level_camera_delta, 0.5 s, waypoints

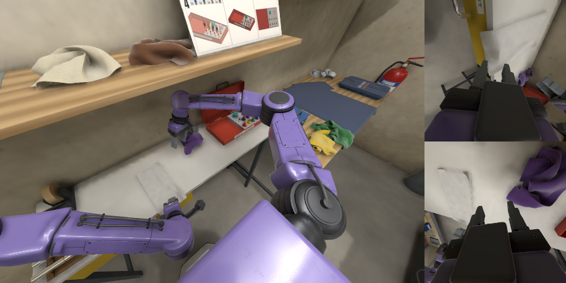R -159 502 449, -20 97 -12, 51 21 84, 53. L -151 580 185, -30 74 60, -29 -67 68, 34. Base. Head -38 48. Camera 617, 0 74 67, 100 0 0

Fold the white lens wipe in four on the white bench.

R529495516497510502505 L494513491524473512501 B500500500
